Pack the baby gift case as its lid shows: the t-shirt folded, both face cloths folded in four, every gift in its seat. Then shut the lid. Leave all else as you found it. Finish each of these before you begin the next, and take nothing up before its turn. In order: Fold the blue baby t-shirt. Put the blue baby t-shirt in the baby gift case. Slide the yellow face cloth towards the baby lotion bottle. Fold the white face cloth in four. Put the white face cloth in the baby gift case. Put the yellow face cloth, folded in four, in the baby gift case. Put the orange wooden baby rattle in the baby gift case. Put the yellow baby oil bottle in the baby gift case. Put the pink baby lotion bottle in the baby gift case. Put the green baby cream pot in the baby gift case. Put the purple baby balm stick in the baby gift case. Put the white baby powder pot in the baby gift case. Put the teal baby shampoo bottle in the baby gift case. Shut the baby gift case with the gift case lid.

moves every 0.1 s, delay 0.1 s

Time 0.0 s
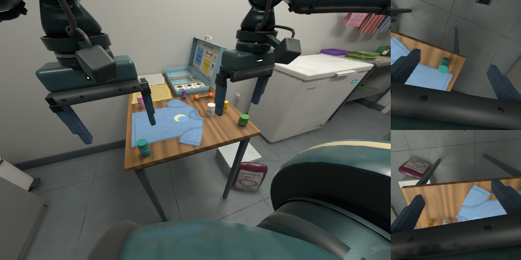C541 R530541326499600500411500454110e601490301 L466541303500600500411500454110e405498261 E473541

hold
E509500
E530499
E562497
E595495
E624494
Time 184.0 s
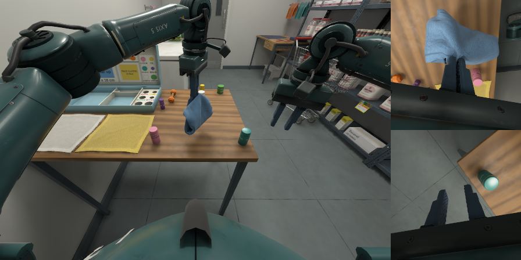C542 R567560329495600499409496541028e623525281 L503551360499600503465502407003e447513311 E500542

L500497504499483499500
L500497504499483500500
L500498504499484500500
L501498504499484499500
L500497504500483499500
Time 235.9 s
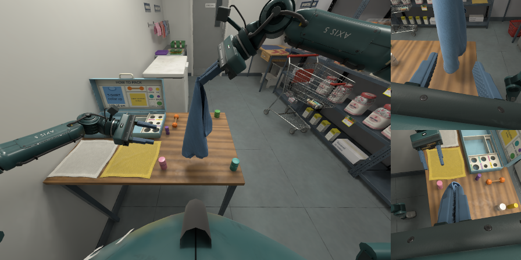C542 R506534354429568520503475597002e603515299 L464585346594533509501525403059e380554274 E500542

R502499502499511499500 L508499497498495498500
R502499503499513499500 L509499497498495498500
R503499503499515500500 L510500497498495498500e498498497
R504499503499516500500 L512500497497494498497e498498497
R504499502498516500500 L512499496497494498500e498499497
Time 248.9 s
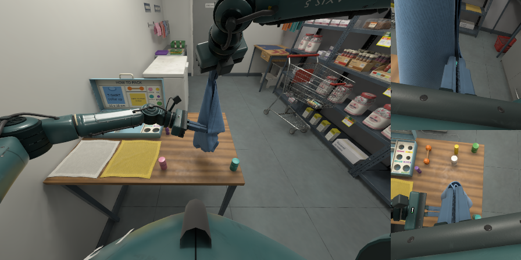C542 R516534359496575566595482526002e586486291 L514583351594534501501500400008e406548303 E500542

L502501504
L501501504500500500522
L501501504
L501501505500501500521
L501501505
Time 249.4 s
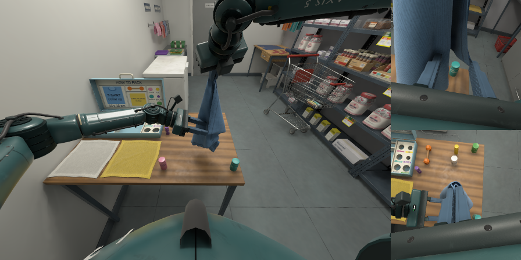C542 R516534359496575566595482526002e586486291 L515584353594534501501500400048e408548304 E500542

L502501504500500501519
L502501504
L501500504500500500509
L500500503
L500501502
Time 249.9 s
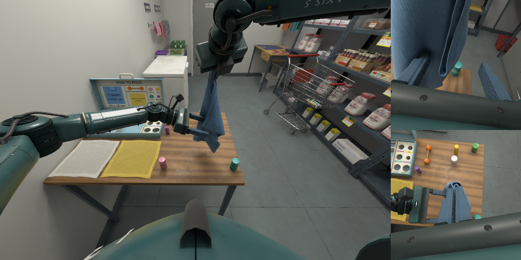C542 R516534359496575566595482526002e586486291 L516584355594535500500500400080e410549305 E500542

hold
L501500500
hold
hold
hold
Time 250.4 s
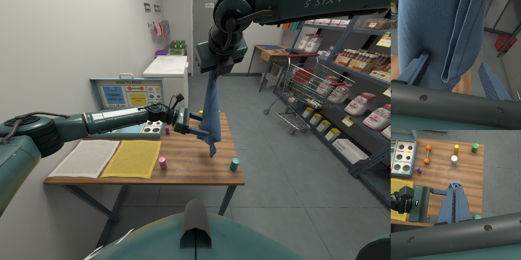C542 R516534359496575566595482526002e586486291 L516584356594535500500500400080e410549305 E500542

hold
hold
hold
hold
hold
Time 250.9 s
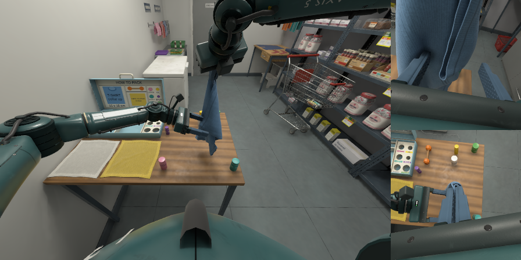C542 R516534359496575566595482526002e586486291 L516584356594535500500500400080e410549305 E500542

hold
hold
hold
hold
hold
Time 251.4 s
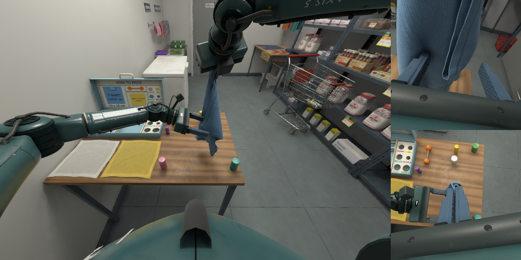C542 R516534359496575566595482526002e586486291 L516584356594535500500500400080e410549305 E500542

hold
hold
hold
hold
hold
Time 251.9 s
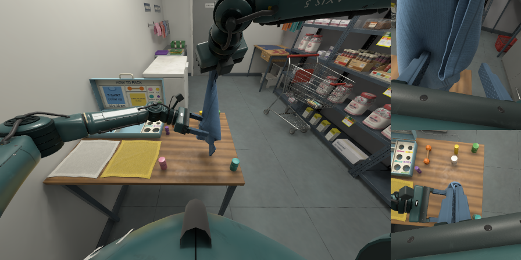C542 R516534359496575566595482526002e586486291 L516584356594535500500500400080e410549305 E500542

hold
hold
hold
hold
hold
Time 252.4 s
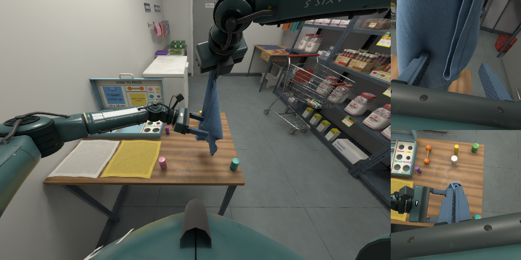C542 R516534359496575566595482526002e586486291 L516584356594535500500500400080e410549305 E500542

hold
hold
hold
hold
hold
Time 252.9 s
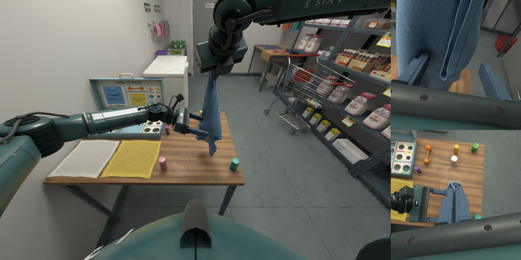C542 R516534359496575566595482526002e586486291 L516584356594535500500500400080e410549305 E500542

hold
hold
L500500501500500500494
L499500503500500500482
L499500504
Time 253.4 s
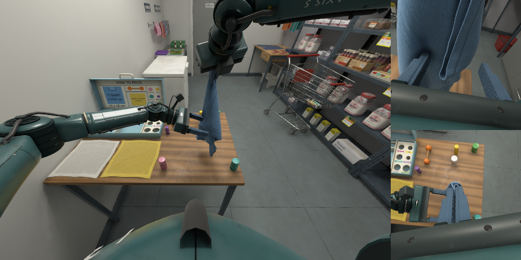C542 R516534359496575566595482526002e586486291 L516584356594535500500500400075e411549305 E500542

L499500505500500500479
L500500505
L500500505500500500484
L499499505
L499499505500499500490
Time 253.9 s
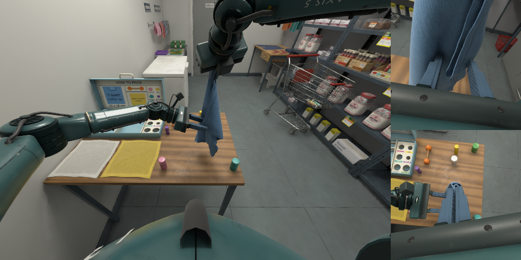C542 R516534359496575566595482526002e586486291 L516584359594535500500500400037e412549306 E500542

L500499505500499500490
L500500506500500500490
L499500506500500500490
L499500505499500500490
L499500505500500499491
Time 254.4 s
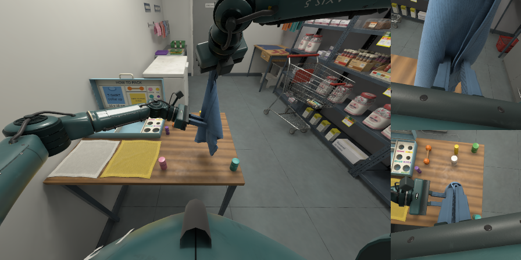C542 R516534359496575566595482526002e586486291 L515584361594535500500500400013e413549307 E500542

L499500504500500499495
hold
L499499500
L499499498
L498499498
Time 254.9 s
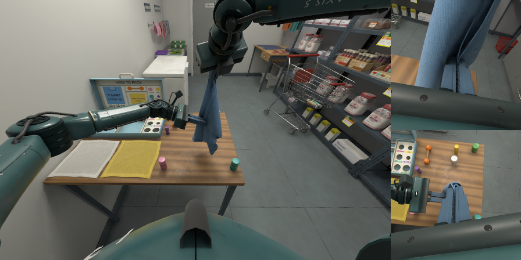C542 R516534359496575566595482526002e586486291 L515584362594534500500499400003e414550307 E500542

hold
hold
hold
hold
hold
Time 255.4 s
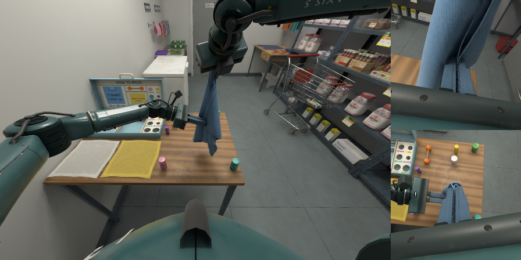C542 R516534359496575566595482526002e586486291 L514584362594534500500500400003e413550306 E500542

hold
hold
hold
hold
hold
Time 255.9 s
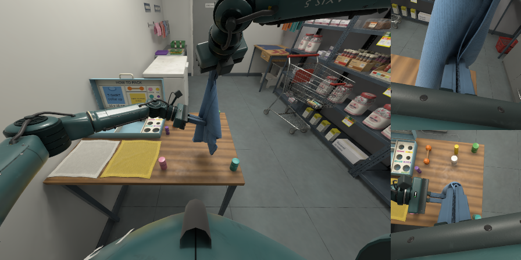C542 R516534359496575566595482526002e586486291 L514584362594534500500500400003e413550307 E500542

hold
hold
hold
hold
hold
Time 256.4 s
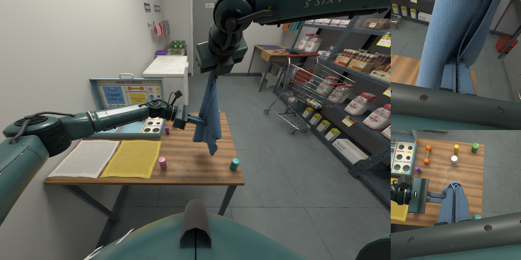C542 R516534359496575566595482526002e586486291 L514584362594534500500499400003e413550307 E500542

hold
hold
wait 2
R501500500 L497500498500500502500
R501500501499501501500 L494499497500500503500
R503501501498502501500 L489498496501500504500
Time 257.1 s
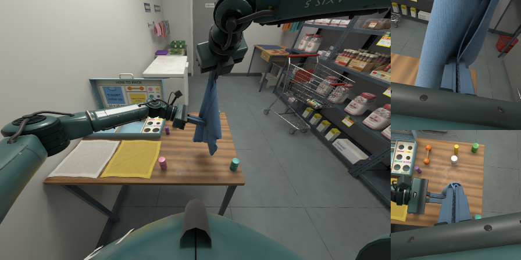C542 R516534359496576565595482526002e586486291 L514584362593535500500500400003e413549306 E500542

R504501501497502501500 L486497494501500506500
R505502502497502502500 L481495493501500508500
R506502502497502502500 L477493493501500510500
R506502502496503502500 L475491494501500511500
R506502502496503501500e499501501 L474489495501500511500e487470492
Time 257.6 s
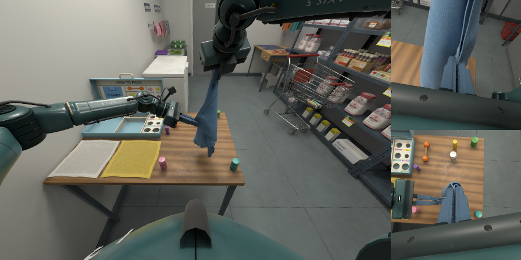C542 R519535360497579561596486523002e587488292 L504581359588548502501502400003e406541304 E500542

R506502502496503501500e501500499 L475487496501500511500
R507502502497503502500 L476485498501500510500
R507502502496503502500 L477483500501500510500
R507502503496503502500 L479481501501500511500
R506502503496503501500 L482479503501500511500
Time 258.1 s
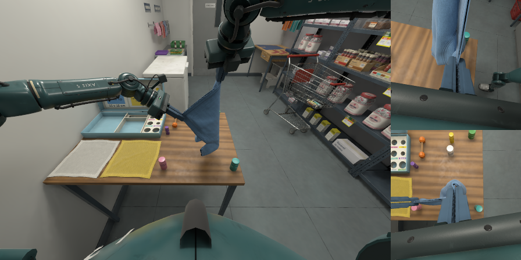C542 R522536361497583555598491519002e588489292 L491573357577564503501504400003e400526300 E500542

R507502502497503501500 L484478503501500510500
R506502502497503502500 L485476504501499510500
R506502502496503502500 L487475505501499510500
R506502502496502501500 L490474505501500510500
R506502502497502501500 L491474505501500510500e511477499
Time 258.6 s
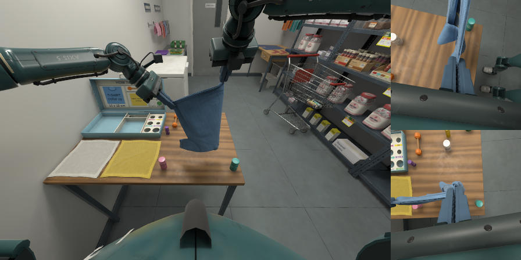C542 R525537362497587550599495514002e589490293 L483561359563577505501506400003e401514297 E500542

R506502502497502502500 L494474505501499509500e513477499
R506502502497502502500 L496473505501499509500e515478500
R506502502497502502500 L498473505501499509500e516481500
R506501502497502501500 L499474505501500508500e517483501
R505501501497502501500 L499479504500500507500
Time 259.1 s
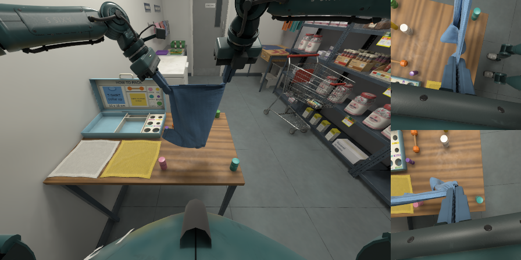C542 R528538363496589545599499511002e590492294 L480546362549587507500508400003e408503297 E500542

R504501501498502501500 L499483503500499506500
L499488502501499504500
R501500501499501500500 L499491501501500502500
hold
R500500500
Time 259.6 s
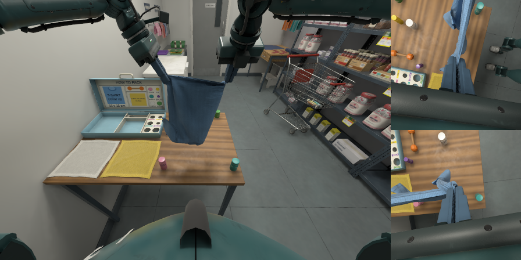C542 R530538364496591542600500509002e591493294 L480539363542590508500509400003e414498297 E500542

hold
hold
L500500500
hold
hold
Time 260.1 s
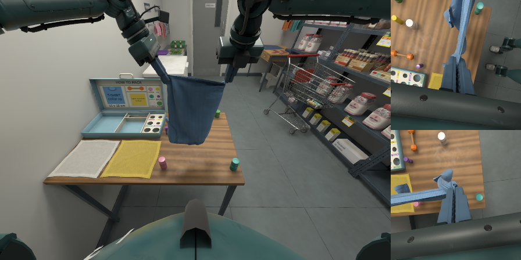C542 R530538364496591542600500509002e591493294 L480539363542590508500509400003e414498297 E500542

hold
hold
hold
hold
hold
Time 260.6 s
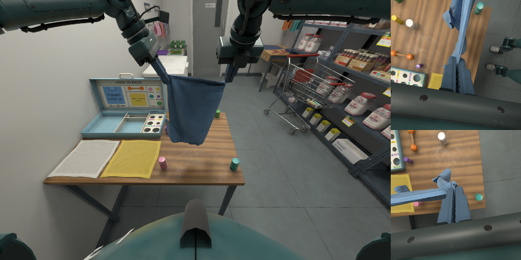C542 R530538364496591542600500509002e591493294 L480539363542590508500509400003e414498297 E500542

hold
hold
hold
hold
hold
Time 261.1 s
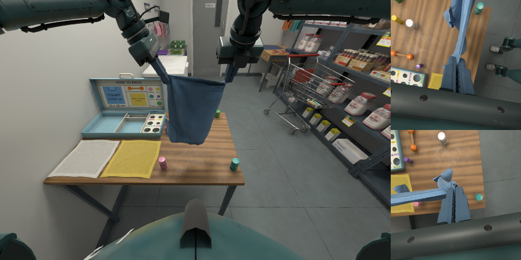C542 R530538364496591542600500509002e591493294 L480539363542590508500509400003e414498297 E500542

hold
hold
hold
hold
hold
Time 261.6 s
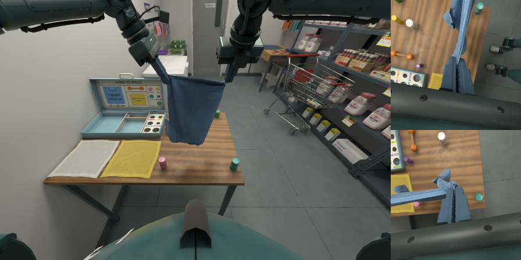C542 R530538364496591542600500509002e591493294 L480539363542590508500509400003e414498297 E500542

hold
hold
hold
hold
hold
R500500500500502501500
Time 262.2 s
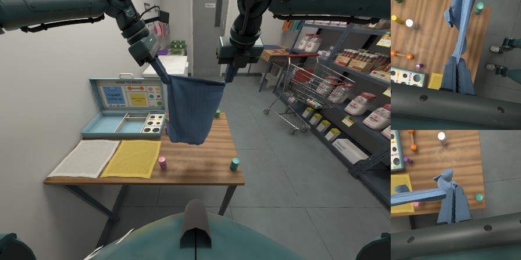C542 R530538364496591542600500509002e591493294 L480539363542590508500509400003e414498297 E500542

R500501501499504502500 L500500501500500501500
R501501501498506503500
R501501501496509504500 L500500501
R500500502495512505500 L500500501
R500500502495515506500 L500499502500500501500
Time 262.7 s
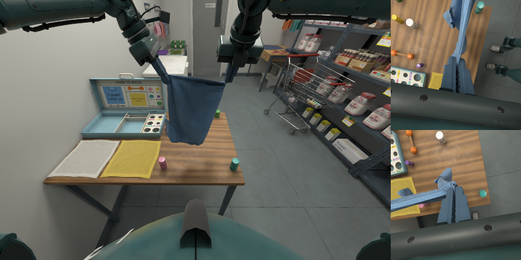C542 R530538364496592538600506497002e590493295 L480539364541591508500509400003e415497297 E500542

R500501502494516507500
R501501502494517508500 L500500501501500501500
R500501502494517508500 L499500502501500501500
R499500502494517507500 L499500502
R499500502494516507500 L500500502500500501500
